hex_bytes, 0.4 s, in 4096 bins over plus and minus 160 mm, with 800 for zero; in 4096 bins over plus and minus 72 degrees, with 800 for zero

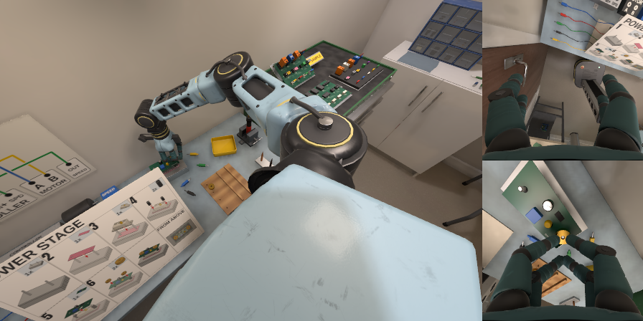R -263 600 429, 6 100 0, 2 -1 100, 7, tips 18 -11 130, 19 12 130, -19 6 130, -19 -4 130. L -517 228 -245, 0 100 0, 50 0 86, 112, tips 19 66 131, 19 -66 131, -19 -66 131, -19 66 131. Base. Head -60 56. Camera 1497, 0 83 56, 100 0 0

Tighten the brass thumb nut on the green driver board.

7F47F48027FE7F887DFFF800800800800800800800800800800800800800800800800800800000800800800800800800800800800800800800800800800800800
